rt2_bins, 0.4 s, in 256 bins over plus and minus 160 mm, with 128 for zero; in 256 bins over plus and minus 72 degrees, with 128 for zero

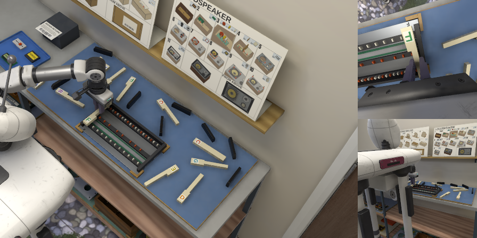R 596 113 65, 0 1 -100, -1 100 1, 12. Base. Camera -78 -715 1480, 48 33 -81, 65 -76 7

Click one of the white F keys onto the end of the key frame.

0 128 129 119 128 128 128 255 128 128 128
